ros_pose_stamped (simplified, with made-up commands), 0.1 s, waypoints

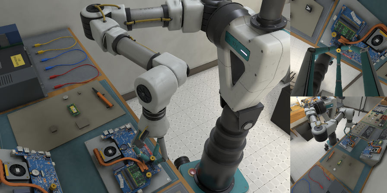R 353 86 44, 0 0 -100, 28 -96 0, 20, tips 0 -17 199, 15 8 199, -14 8 199. Base. Camera 492 487 694, -20 -71 -68, -96 28 0
pose: {position: {x: 0.3530, y: 0.0862, z: 0.0444}, orientation: {x: -0.990, y: -0.144, z: 0.000, w: 0.002}}
gripper: {position: 0.0204}
thumb: {thumb_x: 0.0000, thumb_y: -0.0167, thumb_z: 0.1992}
index: {index_x: 0.0147, index_y: 0.0081, index_z: 0.1993}
middle: {middle_x: -0.0141, middle_y: 0.0085, middle_z: 0.1993}
base: {forward: 0.0000, left: 0.0000, turn_left: 0.000}

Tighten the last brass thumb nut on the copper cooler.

pose: {position: {x: 0.3530, y: 0.0865, z: 0.0435}, orientation: {x: -0.990, y: -0.143, z: 0.001, w: 0.002}}
gripper: {position: 0.0118}
thumb: {thumb_x: 0.0000, thumb_y: -0.0127, thumb_z: 0.1992}
index: {index_x: 0.0108, index_y: 0.0061, index_z: 0.1993}
middle: {middle_x: -0.0101, middle_y: 0.0065, middle_z: 0.1992}
base: {forward: 0.0002, left: 0.0001, turn_left: 0.000}
